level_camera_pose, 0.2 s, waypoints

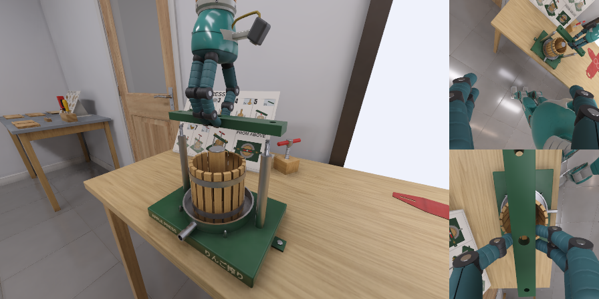R -12 48 294, 0 100 1, -55 1 -84, 26, tips 0 -22 145, 12 21 146, -12 21 146. L -401 -207 80, 33 88 35, 94 -33 -4, 126, tips 0 75 145, 12 -74 147, -12 -74 147. Base. Head 4 21. Camera 278, 0 36 93, 100 0 0
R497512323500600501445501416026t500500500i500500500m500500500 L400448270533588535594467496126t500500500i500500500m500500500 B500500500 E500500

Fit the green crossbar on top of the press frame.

R497513324500600501445501416011t500518493i500484495m500485495
